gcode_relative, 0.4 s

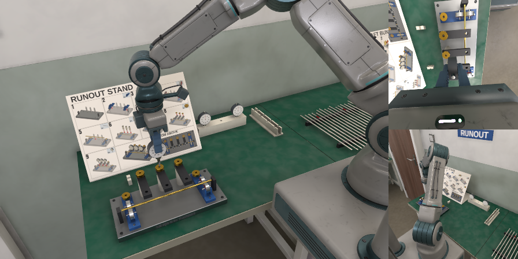R 389 450 207, 0 0 -100, -100 -2 0, 18. Base. Camera -246 560 668, 79 -28 -55, -37 -93 -6

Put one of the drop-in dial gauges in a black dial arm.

G91 G1 X-39.9 Y46.6 Z-18.2 A0.0 B0.0 C0.0 S0.4
